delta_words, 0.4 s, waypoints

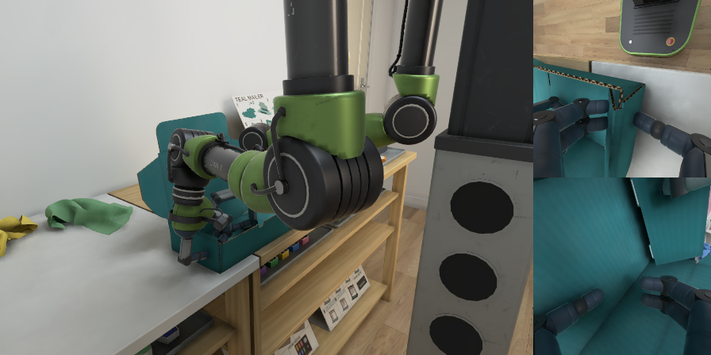R -115 411 828, -61 74 -27, -67 -67 -31, 42, tips 0 -30 130, 12 29 131, -12 29 131. L -117 401 687, 27 90 34, -56 43 -71, 26, tips 0 21 126, 12 -22 129, -12 -23 130. Base. Camera 436, 0 32 95, 100 1 0

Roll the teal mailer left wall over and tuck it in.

R right 2 down 10 tipnear 1 tipleft 1 open 18t500480505i500500500m500500500 L right 2 up 6 away 5 tipaway 0 close 14t500497499i500503499m500503499 B500500500
